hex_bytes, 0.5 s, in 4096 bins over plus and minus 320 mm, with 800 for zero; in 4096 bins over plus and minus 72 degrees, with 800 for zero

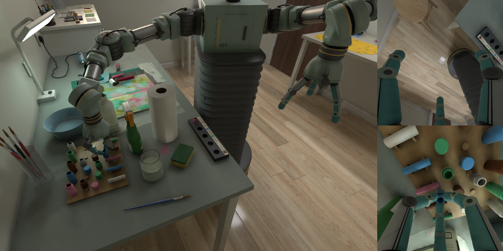R -325 596 561, 0 100 0, -88 0 47, 12, tips 0 -14 146, 13 7 146, -12 7 146. L 364 361 530, 0 100 0, -100 0 -6, 142, tips 0 82 147, 71 -41 147, -71 -41 147. Base. Camera 648, 0 64 77, 100 0 0

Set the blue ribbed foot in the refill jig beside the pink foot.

8A45E26597F97F66B2FFA800800800800800800800800800800800800800800800000800800800800800800800800800800800800
